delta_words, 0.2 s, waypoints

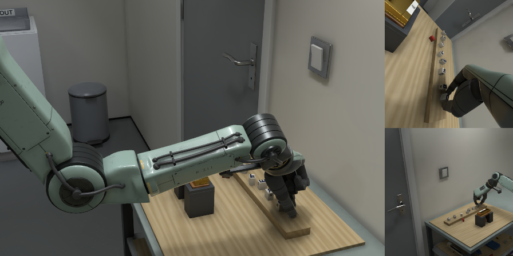R 223 620 924, 35 93 -8, 22 0 97, 5, tips 19 39 148, 22 74 150, 8 53 84, -13 48 74. Base. Camera 676, 0 42 91, 100 -1 0

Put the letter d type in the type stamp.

R right 0 close 5t501509498i501491498m500500496r500501497 B500500500
